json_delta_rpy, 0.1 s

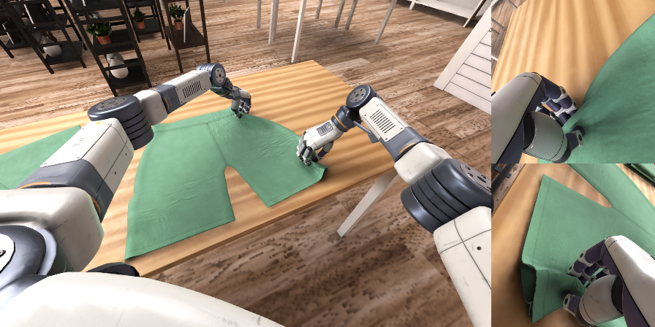R 623 1 15, 0 1 -100, -55 83 1, 6, tips 15 39 121, 21 59 124, 4 62 124, -12 60 122, -28 62 109. L 757 304 15, 1 0 -100, -89 45 -1, 7, tips 16 -40 121, 21 -61 124, 4 -63 124, -13 -61 122, -28 -63 109. Base. Head 22 50. Camera 121 29 542, 60 24 -77, 37 -93 0

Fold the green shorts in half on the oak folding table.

{"right": {"position": {"x": -0.5, "y": 0.5, "z": -0.2}, "grip": 0.00}, "left": {"grip": 0.04}}
